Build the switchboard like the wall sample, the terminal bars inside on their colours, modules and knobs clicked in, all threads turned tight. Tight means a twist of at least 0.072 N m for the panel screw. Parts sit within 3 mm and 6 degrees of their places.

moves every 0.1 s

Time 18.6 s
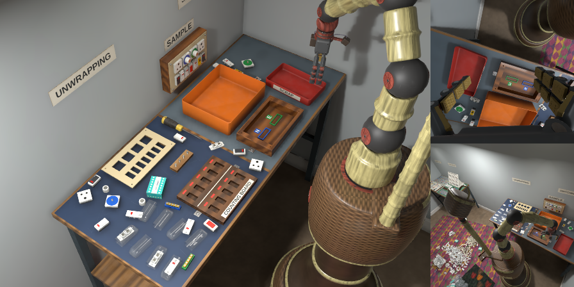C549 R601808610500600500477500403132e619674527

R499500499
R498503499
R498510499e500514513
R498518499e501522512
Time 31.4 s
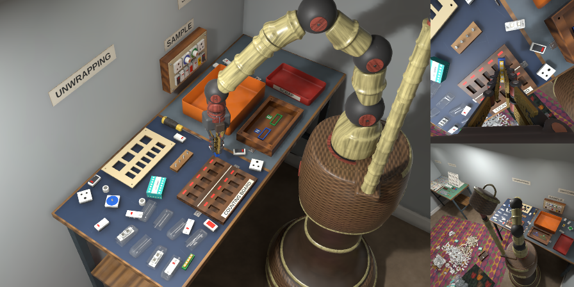C549 R504839541499600499596501529008e573692535

R550499545501522499500
R550499545501522499500
R550499545501522500500
R550499546501522500500
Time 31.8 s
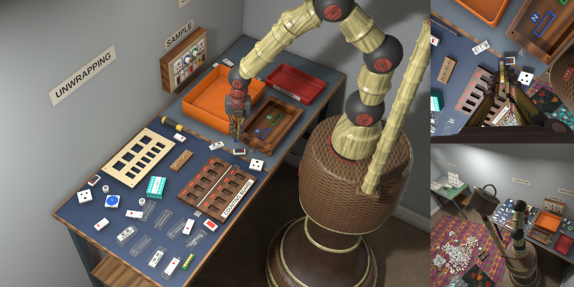C549 R523839558499600499600501499008e585688542

R550499546501522499500
R549499546501523499500
R549502546501523499500
R548507543501522499500
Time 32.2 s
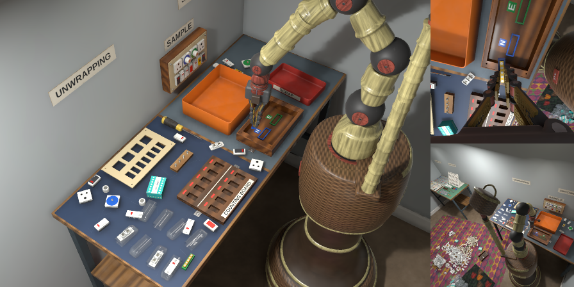C549 R543839577498600499595501468008e596685548

R538525534501522499500
R525542522501521499500
R512548511501515498500
R503540504501508499500
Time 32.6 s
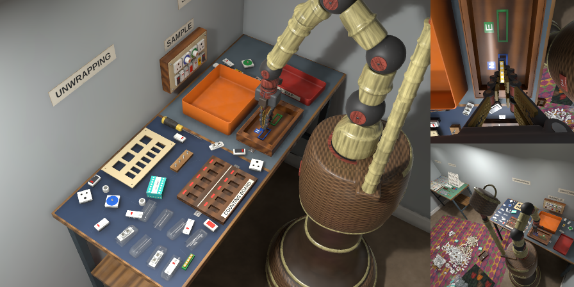C549 R551855585500600500584500446008e591691557

R500523500
R501508499
hold
hold
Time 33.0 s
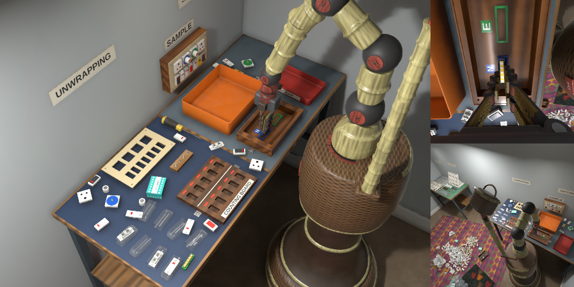C549 R552859584500600500583500445008e587695560

hold
hold
hold
R500500499
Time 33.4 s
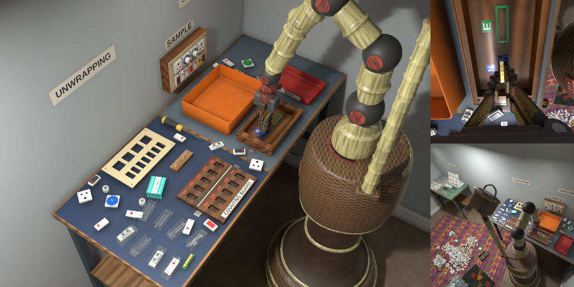C549 R551859585500600500583500445008e587695560

hold
hold
hold
R502504498500501500500
R503508496
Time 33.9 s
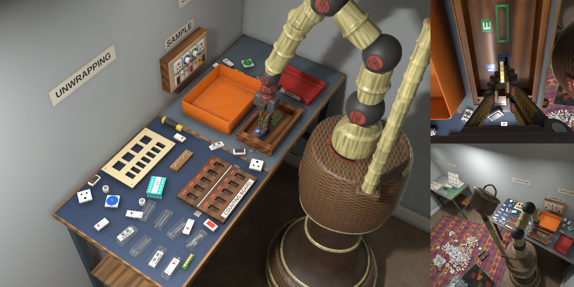C549 R551860584500600500583500444008e586695560

R502509496
R501505498
R501503500
R501503500
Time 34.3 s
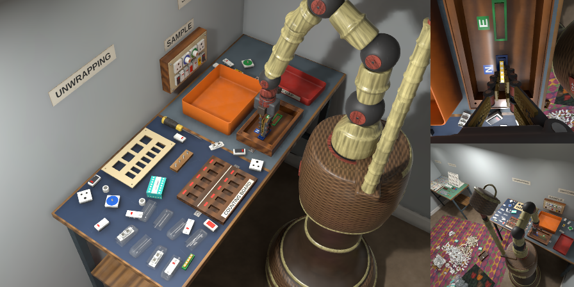C549 R551863583500600500583500444008e584697561

hold
hold
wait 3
R502499499
hold
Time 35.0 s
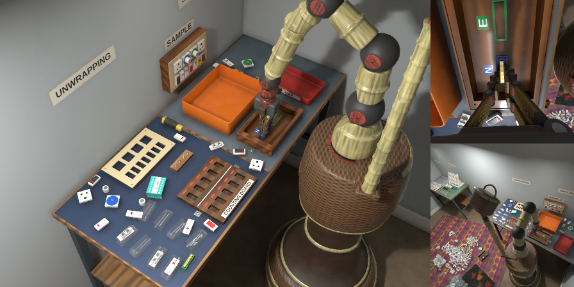C549 R552864583500600500583500444008e584698561

hold
hold
R501499500500500500510
R501499500500500500507
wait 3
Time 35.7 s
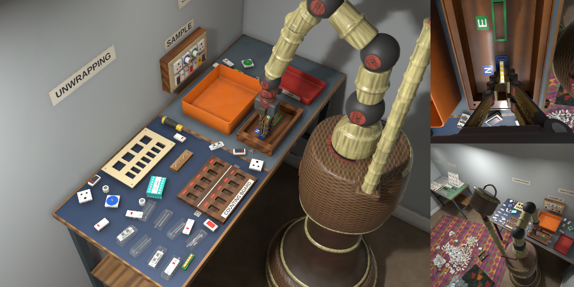C549 R552864583500600500583500444012e584698561

hold
R501496500
R501482500
R500464499
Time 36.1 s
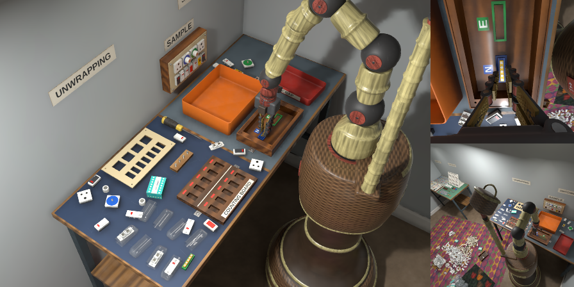C549 R552860583500600500583500444015e585696561

R497448493
R493444483500499500500
R484458466
R475477451
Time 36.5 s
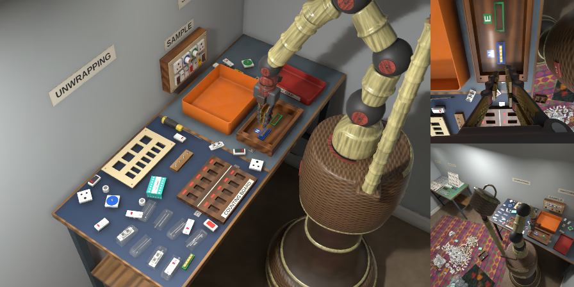C549 R548842574499600501583501445015e598685549

R470492442499499499500
R468497440
R470499439
R470499439498499501500
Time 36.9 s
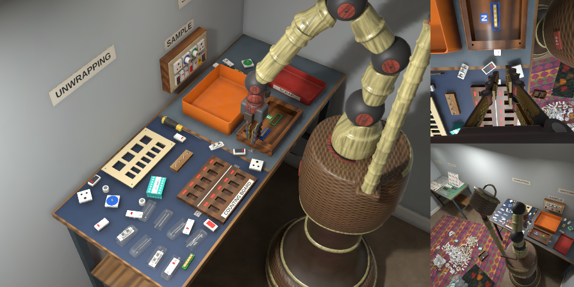C549 R535841551500600502584501445015e594685540

R471499439498498501500
R470500439
R470500439
R470500439498499501500
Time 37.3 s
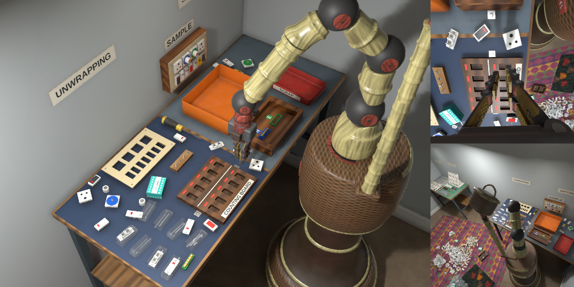C549 R523841527500600502585501447015e586687531

R470499439
R470499439
R470499440499499500500
R470500440
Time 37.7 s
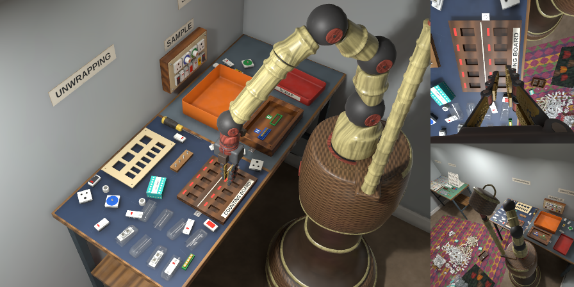C549 R511841503500600502585501448015e578691520

R470500440
R470500440498499501500
R471499440498498501500
R470499440
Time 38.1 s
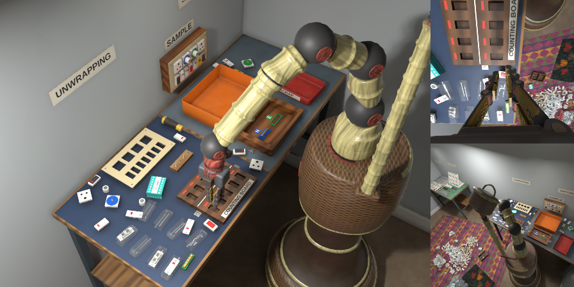C549 R499841479500600501586500449015e569697509

R470499439
R470500439499499501500
R470500440
R471502442499499500500
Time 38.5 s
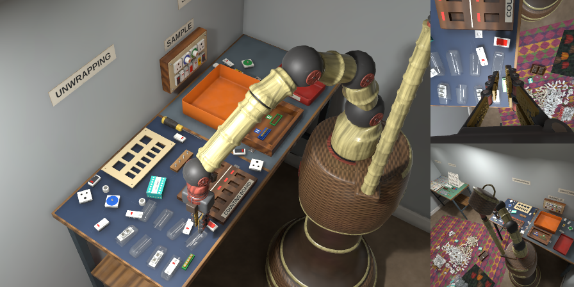C549 R486842455500600501586501450015e561707496

R474514448499499500500
R479528457
R489538475499499501500
R496535490
